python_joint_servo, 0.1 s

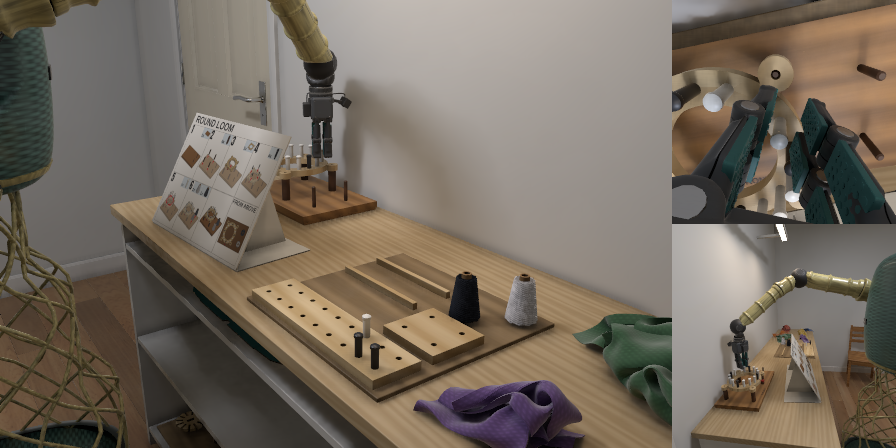R joints 108 -7 38 67 -44 -53 65, 848 156 147, 0 0 -100, -27 -96 0, 23. Torso joints 768. Base. Camera 237 -1443 521, 36 88 -33, 92 -38 -1
arm.servo_j([1.877, -0.125, 0.666, 1.168, -0.769, -0.931, 1.141])
arm.gripper.move(0.023)
torso.move(0.768)
base.move(0.000, 0.000, 0.000)

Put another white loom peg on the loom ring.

arm.servo_j([1.877, -0.126, 0.665, 1.168, -0.768, -0.931, 1.143])
arm.gripper.move(0.028)
